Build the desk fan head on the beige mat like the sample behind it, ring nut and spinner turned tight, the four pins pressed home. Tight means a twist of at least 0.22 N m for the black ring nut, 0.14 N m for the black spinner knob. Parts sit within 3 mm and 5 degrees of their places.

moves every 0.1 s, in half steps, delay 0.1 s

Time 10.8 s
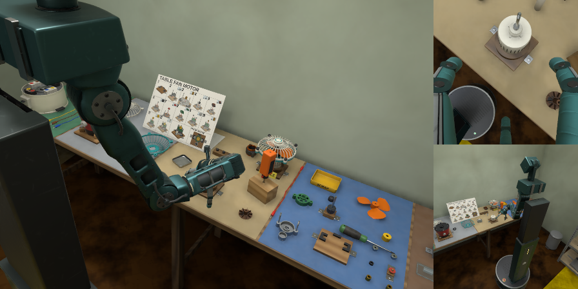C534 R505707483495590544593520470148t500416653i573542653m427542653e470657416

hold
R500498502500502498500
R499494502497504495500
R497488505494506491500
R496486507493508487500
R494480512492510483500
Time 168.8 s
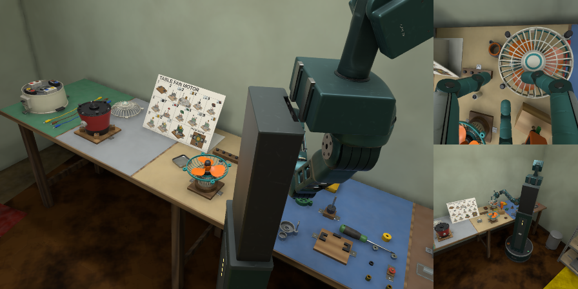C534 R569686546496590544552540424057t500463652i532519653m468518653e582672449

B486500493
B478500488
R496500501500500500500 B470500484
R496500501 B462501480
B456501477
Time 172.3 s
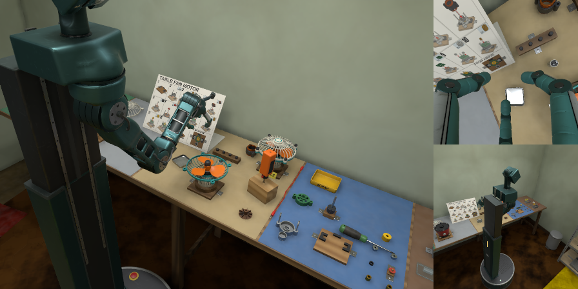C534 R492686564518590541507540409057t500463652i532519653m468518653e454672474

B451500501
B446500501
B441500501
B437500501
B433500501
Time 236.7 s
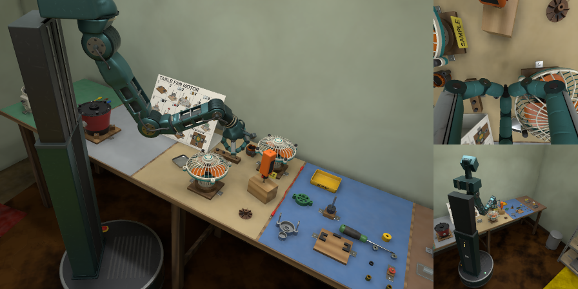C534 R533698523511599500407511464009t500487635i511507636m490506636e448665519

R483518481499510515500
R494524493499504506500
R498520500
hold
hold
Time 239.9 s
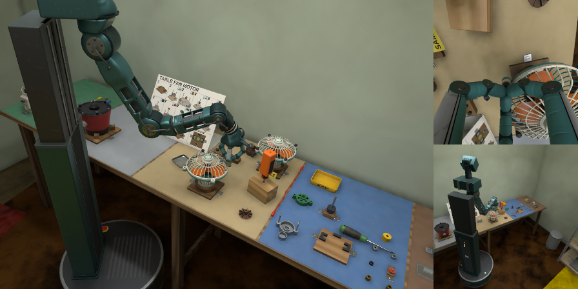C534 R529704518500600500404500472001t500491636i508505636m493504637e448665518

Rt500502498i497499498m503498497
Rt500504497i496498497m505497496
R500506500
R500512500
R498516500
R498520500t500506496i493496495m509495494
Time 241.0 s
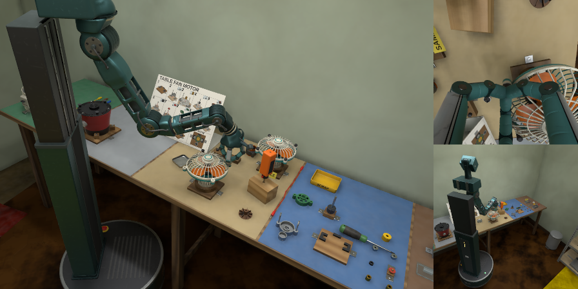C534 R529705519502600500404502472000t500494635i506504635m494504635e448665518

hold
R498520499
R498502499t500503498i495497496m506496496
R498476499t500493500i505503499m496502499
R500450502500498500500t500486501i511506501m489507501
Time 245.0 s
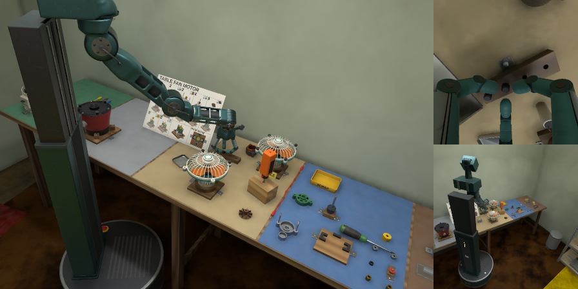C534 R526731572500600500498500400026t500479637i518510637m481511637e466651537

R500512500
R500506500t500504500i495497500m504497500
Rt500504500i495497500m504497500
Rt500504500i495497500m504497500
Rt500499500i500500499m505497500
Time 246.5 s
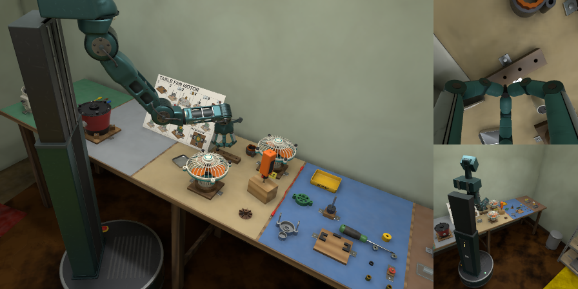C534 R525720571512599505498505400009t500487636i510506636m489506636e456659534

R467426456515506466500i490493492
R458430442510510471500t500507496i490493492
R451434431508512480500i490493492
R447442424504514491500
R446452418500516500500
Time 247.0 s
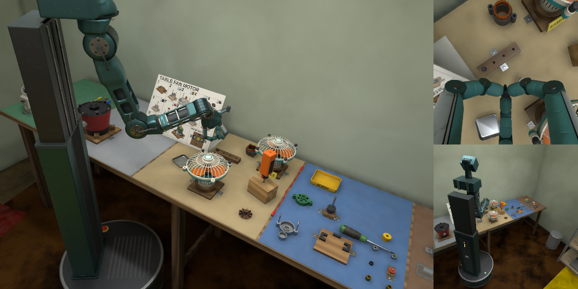C534 R515701557537592513493516402009t500487636i510506636m489506636e433671525

R446462416497518507500
R443468415496520511500
R443474413497522515500
R442480409496524517500
R441488407497528521500
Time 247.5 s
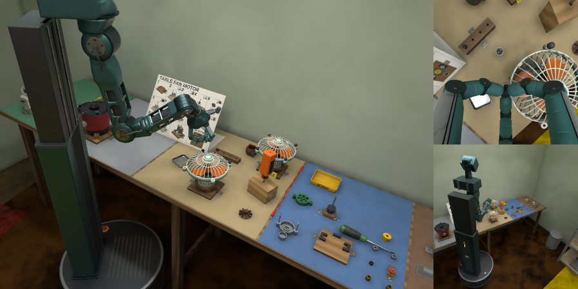C534 R501692535531595505475514404009t500487636i510506636m489506636e422673520

R442496409499530523500
R442506411503530522500
R445516414505530519500i490493492
R455528428506526515500i490493492
R465540447507522511500i490493492
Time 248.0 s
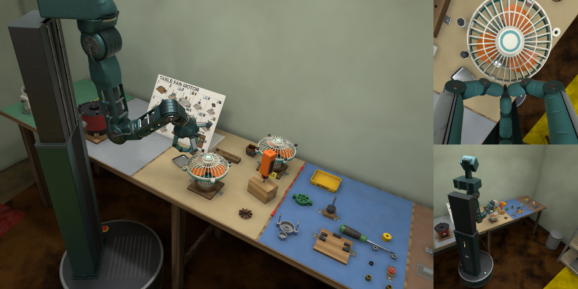C534 R485693512515599501449509414009t500487636i510506636m489506636e417674518

R481544470t500506497i492494494m507495495
R495538489500504502500t500505498i493494495m506496496
R500522498i493494495
Ri493494495m506496495
R500500500t500505497i493494495
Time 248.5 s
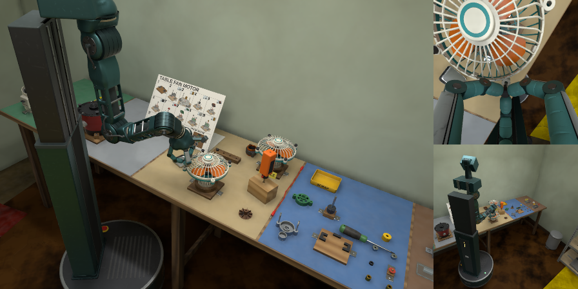C534 R482702507512599503443509419009t500487636i510506637m489506636e413674519

Ri493494495
Ri493494495
R502504500i493494495
R501508498i493494495
R500512498i493494494m506496495
R500512500i493494494m506496495
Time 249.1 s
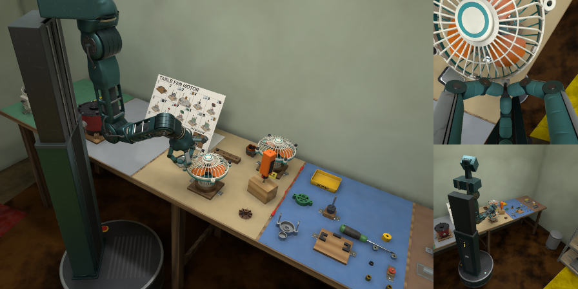C534 R482703506512599503443509418009t500487636i510506637m489506636e412674519

R500512500i493494494m506496495
R500510500i494494495
Ri494494495
R500502500i494494495
Ri493494495
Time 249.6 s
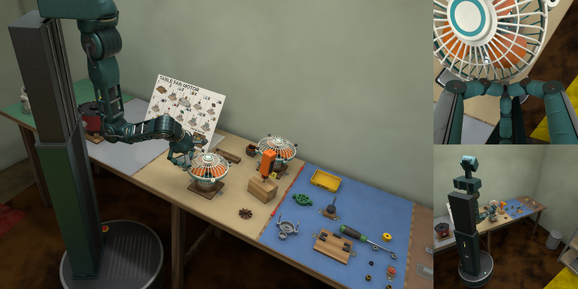C534 R482705506512599503443509418009t500487636i510506637m489506636e411674520

Ri493494495
Rt500504497i495495495m505497496
Rt500501499i498498499m502499499
Rt500499500i501500500m499500500
Rt500499500
Rt500498500i501501500m498501500
Rt500497500i502501500
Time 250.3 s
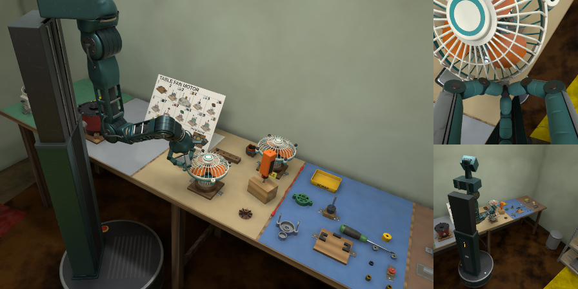C534 R482705506512599503443509418012t500485636i512507637m487507637e411674520

Rt500497500i503502500m497501500
Rt500497500i502501499
Rt500497501m499501500
Rt500497501
Rt500501501i498499500m502499500
R501498504500500498500t500504501i496498500m504497500
R501492506501500494500i496498500
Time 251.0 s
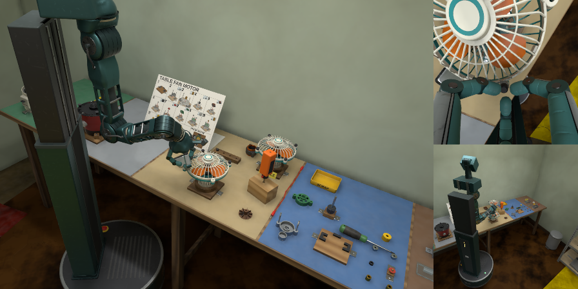C534 R482705506512599503443510418017t500483636i514508636m485509637e411674520

Rt500505500i496497500m504497500
Rt500505500i496497500m505497500
Rt500505500i496497500
Rt500505500i495497500m505497500
Rt500505500m504497500
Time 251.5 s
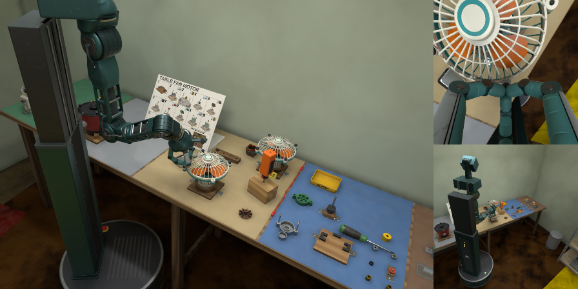C534 R482704507515599503443511418002t500491637i508504637m492505637e410675520

Rt500502498i497498497m504498497
R500502500t500504497i495497496m505497496
R500506500
R500510500
R500516500
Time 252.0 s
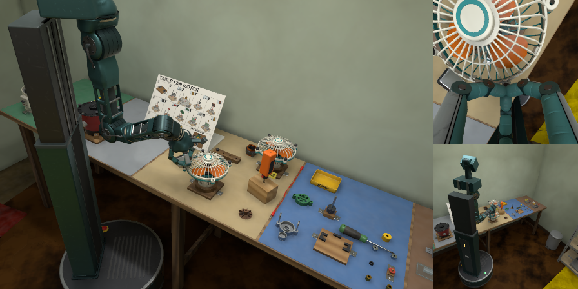C534 R482704507515599503443511419000t500492637i507504638m493504638e410675520

R500520500
R500524500t500506497i492495496m508496496
R500528500t500509495i489493492m511494492
R500532500t500509495i488493492m512493492
R500534500
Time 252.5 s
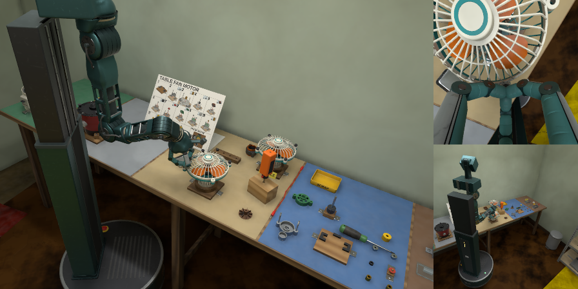C534 R482705507516599503443512418000t500493635i506504635m494504635e410674521

R500534500
hold
R500534500
hold
R500532500
R500522500t500504498i493496496m507496496
R500506500t500494501i503502500m497502500
R500480500t500487502i511506502m489506502
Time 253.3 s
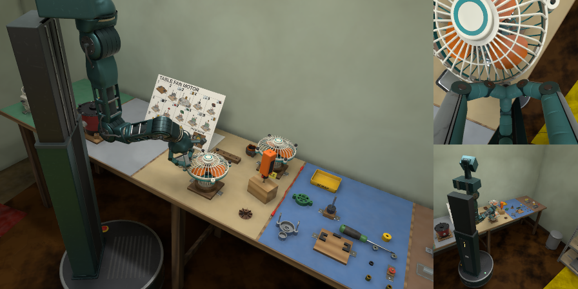C534 R482705507516599503443512418000t500493635i506504635m494504635e410675521

R503450503t500486502i512507502m488507502
R516428515497498497500
R530426530492494494500t500497500
R551444550491486490500
R565470567494482485500
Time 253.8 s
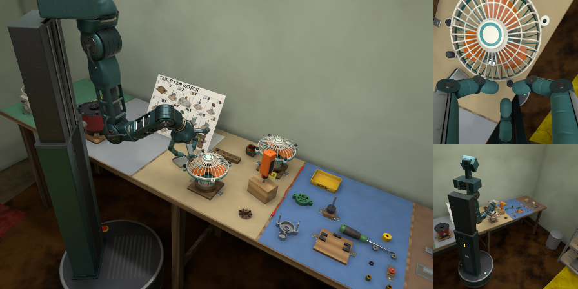C534 R485693510517599501445510417025t500479636i518510636m482510636e416674518

R569492576498480482500
R564504582499480480500
R559514585501480479500
R555520586504482483500
R551528587505484486500
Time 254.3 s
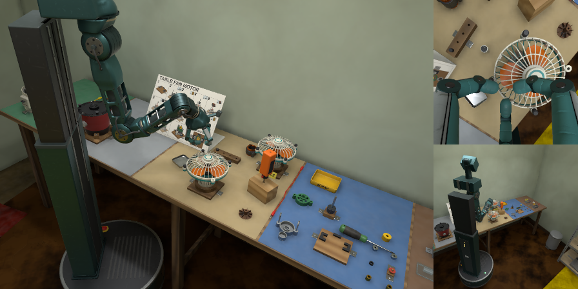C534 R502690529531595502462515409026t500479636i518511637m481511636e422673519

R547534588506484490500
R541540589504484493500
R535544590505484495500
R529552588502486501500
R524556585502486508500
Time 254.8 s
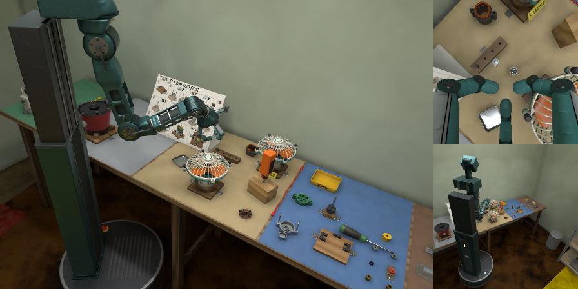C534 R514699553537592511477520405026t500479636i518511637m481511636e427673523

R518564578497488515500
R514570571493492524500
R511570557488494529500
R508566543487496532500
R504560528488498529500
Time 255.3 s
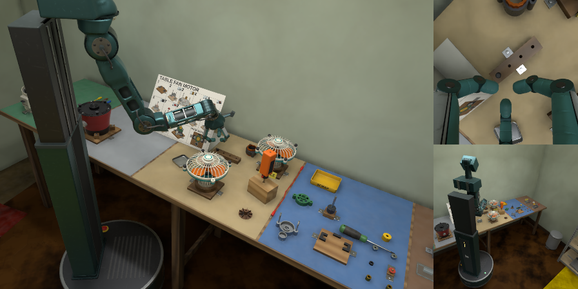C534 R518715572521597509482512402026t500479636i518511637m481511636e440668531

R502550516491500523500
R502536508493500516500
R501526504494500512500
R500514500497500507500
hold
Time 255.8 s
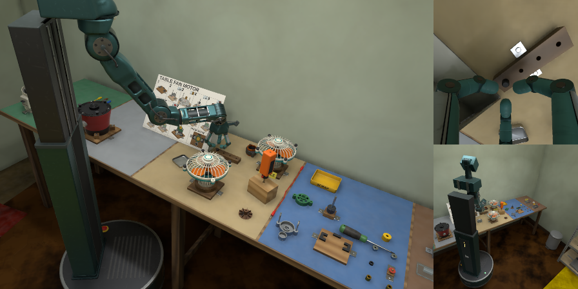C534 R518727577501600500482500402026t500479636i518511637m481511636e453661537

hold
hold
R500508500
R500516500
R498520500
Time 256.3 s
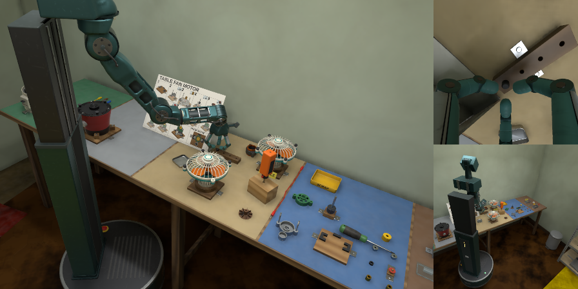C534 R518729576500600500482500402026t500479636i518511637m481511636e453660537

R500522500t500503500i497499500m502499500
R500518500t500505500i496497500m504498500
R500512500t500505500
Rt500504500i495497500m504498500
R498504500t500504500i495497500m504498500
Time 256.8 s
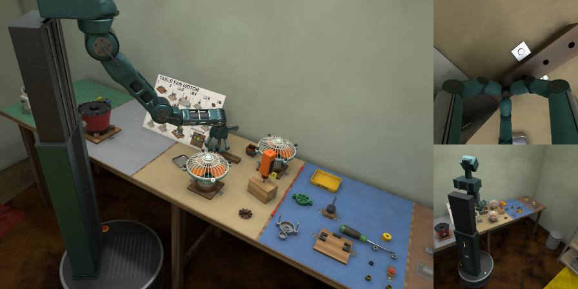C534 R518733577500600500482500402017t500484636i515508637m485509636e454659538

Rt500504500i495497500m504498500
Rt500504500i498499500m504498500
Rt500500499i498499498m501499499
Rt500503497i494496495m505497496
R500498500t500504496i491495493m507496494
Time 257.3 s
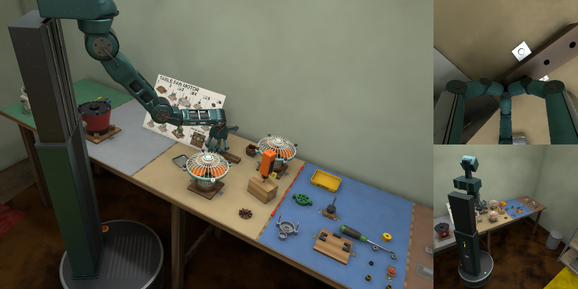C534 R518733577500600500482500402011t500487637i511507637m488507637e454659538

R500484500i492495495
R500468500m506497496
R498452499504500493500i493496495
R499440494509500484500
R496428482513502474500i492495495m507496496
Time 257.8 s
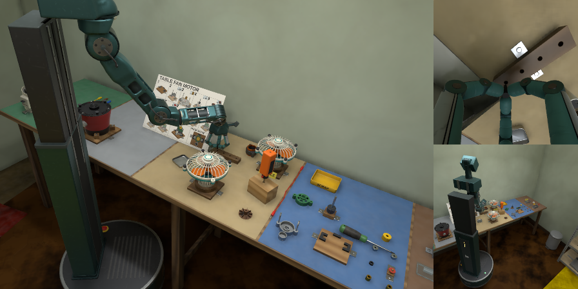C534 R518726577503600502482503402009t500487635i511506636m488507636e452661537

R495420468513504468500t500505497i491495494m508496495
R492418448515506466500t500506497i490494493m509495494
R490418432513510468500t500506496i490494492m509495493
R491424418509514475500
R493432409505516485500
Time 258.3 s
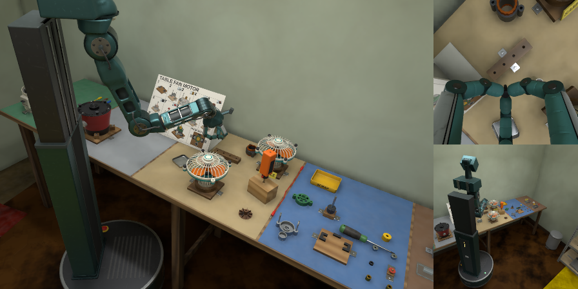C534 R517705565531594513479520404009t500487635i511506636m488507636e435670528

R494442403500518492500
R493450399497520497500
R492458395498524499500
R493462393498524500500
R493470389497526503500
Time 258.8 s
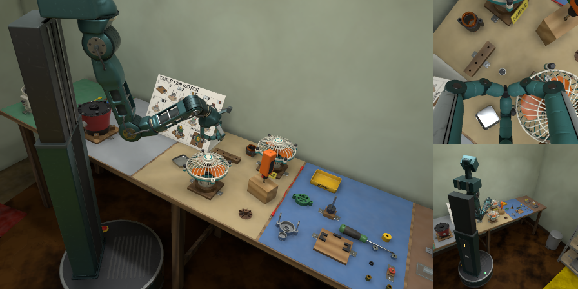C534 R515691539538592507464522409009t500487635i511506636m488507636e428672521

R493476389497526503500
R493484389497526505500
R493490389498526511500
R493502391499526521500
R494512397501526529500
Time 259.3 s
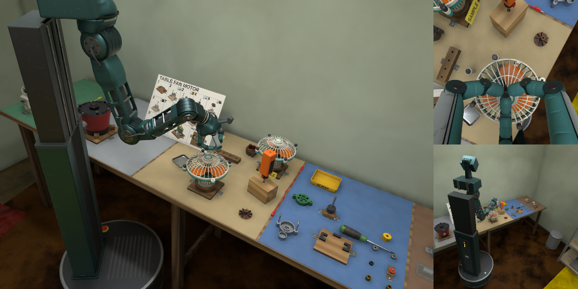C534 R513687510533594498443518420009t500487635i511506636m488507636e430672515

R498524410503522532500
R499536424506518534500t500505497i491494493m508495494
R498544447507510531500t500504498i492495494m507496495
R499548469506506525500t500505497i491494493m508495494
R501544487504502516500i492495494m507496495
